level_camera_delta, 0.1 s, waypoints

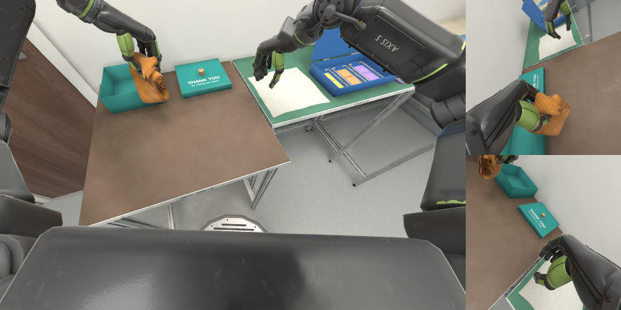R 98 284 431, -1 100 0, -65 -1 76, 34, tips 15 22 124, 21 71 126, 4 72 125, -12 72 122, -28 74 109. L -218 239 394, -7 99 -7, -73 -10 -68, 10, tips 15 -31 125, 20 -57 126, 3 -56 125, -13 -53 122, -27 -52 109. Base. Camera 417, 0 86 51, 100 0 0

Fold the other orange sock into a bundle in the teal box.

R500500501500499500499t500500500i500500500m500500500r500499500l500500500 L469500523501473500490t503474491i500515494m501507497r501504498l499499500 B501500500
